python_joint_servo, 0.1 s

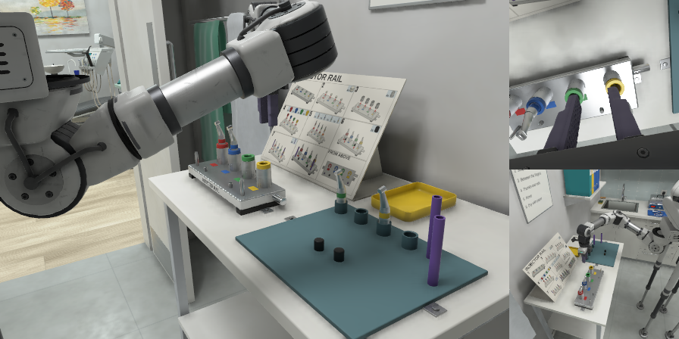R joints 28 111 -85 89 -69 95 73, 744 179 178, 1 0 -100, -17 -99 0, 32. Torso joints 612. Base. Camera 155 -544 370, 57 76 -32, 79 -61 -5
arm.servo_j([0.485, 1.936, -1.478, 1.555, -1.210, 1.657, 1.270])
arm.gripper.move(0.032)
torso.move(0.612)
base.move(0.000, 0.000, 0.000)

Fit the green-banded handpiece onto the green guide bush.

arm.servo_j([0.601, 1.919, -1.471, 1.600, -1.222, 1.653, 1.198])
